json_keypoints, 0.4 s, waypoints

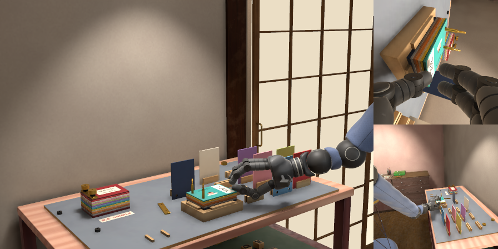R 464 -687 91, 96 11 -25, 24 16 96, 9, tips 0 -17 176, 15 14 178, -15 14 178. Base. Camera 377 673 552, 17 -97 -20, -99 -17 -2
{"arm": {"points": [348.5, -699.1, 121.3, 460.5, -688.8, 77.0, 467.3, -684.2, 104.6], "thumb": [0.0, -17.0, 176.1], "index": [15.2, 14.2, 178.0], "middle": [-15.2, 14.4, 177.6]}, "base": [0.0, 0.0, 0.000]}

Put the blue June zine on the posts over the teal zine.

{"arm": {"points": [333.2, -680.6, 254.3, 419.9, -699.6, 171.3, 441.3, -699.3, 202.0], "thumb": [0.0, -20.5, 176.1], "index": [15.2, 19.2, 178.0], "middle": [-15.2, 18.4, 177.6]}}
